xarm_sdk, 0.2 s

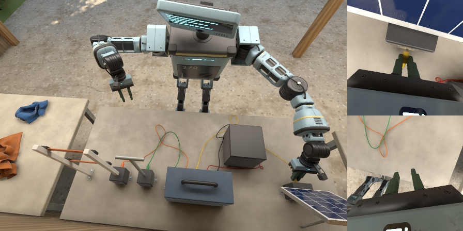R 386 -381 230, 32 15 -94, 43 -90 0, 31. L 693 516 53, 40 -1 -92, 0 -100 1, 13. Base. Camera 919 -63 997, -50 -7 -86, -9 100 -2
right.set_servo_cartesian([385.9, -380.9, 230.2, 179.9, -20.4, 25.3])
right.set_gripper_position(243)
left.set_servo_cartesian([693.1, 515.9, 53.4, 179.6, -23.3, 0.3])
left.set_gripper_position(104)
base.move(0.0, 0.0, 0.0)

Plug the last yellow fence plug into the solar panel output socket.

right.set_servo_cartesian([388.3, -380.2, 229.4, 179.9, -20.2, 25.3])
left.set_servo_cartesian([709.1, 516.0, 53.3, 179.9, -24.2, 0.7])
left.set_gripper_position(0)
base.move(0.1, 0.0, 0.0)
